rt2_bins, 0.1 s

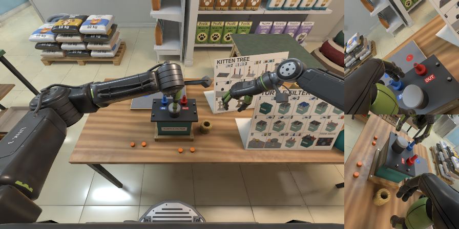R 494 -256 217, 0 0 -100, 34 94 0, 36, tips 15 21 125, 24 72 125, 7 72 125, -10 40 66, -21 39 60. L 508 -11 243, 0 0 -100, -100 -1 0, 66, tips 15 -6 125, 24 -87 126, 6 -87 125, -10 -40 66, -22 -39 60. Base. Head 0 52. Camera 99 -2 681, 61 0 -79, 0 -100 0

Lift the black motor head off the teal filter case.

0 128 128 128 128 128 128 161 128 128 128 128 128 128 128 128 128 128 128 128 128 128 128 128 128 125 128 128 128 80 128 128 128 128 128 128 128 128 128 128 128 128 128 128 128 128 128 128 128 128
